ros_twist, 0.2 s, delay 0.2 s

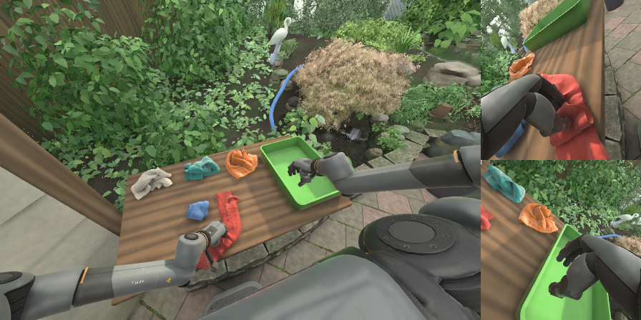R 440 -399 174, 0 0 -100, 100 0 0, 45, tips 16 16 124, 26 77 125, 6 78 125, -15 78 121. L 357 -16 21, 1 0 -100, -64 77 -1, 24, tips 17 -26 124, 25 -66 125, 6 -66 124, -14 -66 121. Base. Camera 125 -27 746, 64 -23 -73, -33 -94 0

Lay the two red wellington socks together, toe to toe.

right_twist: {linear: {x: 0.000, y: 0.000, z: 0.000}, angular: {x: 0.00, y: 0.00, z: 0.00}}
right_gripper: {position: 0.045}
right_thumb: {thumb_x: 0.000, thumb_y: 0.000, thumb_z: 0.000}
right_index: {index_x: 0.000, index_y: 0.000, index_z: 0.000}
right_middle: {middle_x: 0.000, middle_y: 0.000, middle_z: 0.000}
right_ring: {ring_x: 0.000, ring_y: 0.000, ring_z: 0.000}
left_twist: {linear: {x: 0.005, y: -0.005, z: -0.002}, angular: {x: 0.01, y: 0.02, z: 0.00}}
left_gripper: {position: 0.045}
left_thumb: {thumb_x: 0.000, thumb_y: 0.020, thumb_z: -0.001}
left_index: {index_x: 0.003, index_y: -0.025, index_z: 0.000}
left_middle: {middle_x: 0.000, middle_y: -0.021, middle_z: 0.000}
left_ring: {ring_x: -0.002, ring_y: -0.020, ring_z: 0.000}
cmd_vel: {linear: {x: 0.000, y: 0.000}, angular: {z: 0.00}}
